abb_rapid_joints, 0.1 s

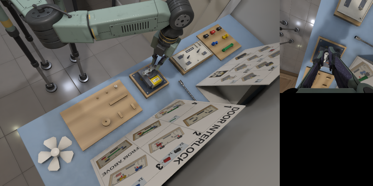R joints -7 105 -83 67 -78 102 -48, 686 407 95, 0 0 -100, 83 56 0, 12. Torso joints 591. Camera 979 96 642, -32 31 -90, 42 89 16
MoveAbsJ [-6.8,105.5,-83.5,66.6,-78.2,101.8,-48.4], vmax, fine, tool0;
g_MoveTo 12.3;
Set_torso [591.0];

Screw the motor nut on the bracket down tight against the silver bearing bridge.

MoveAbsJ [-6.9,104.6,-82.2,66.6,-79.4,102.6,-76.2], vmax, fine, tool0;
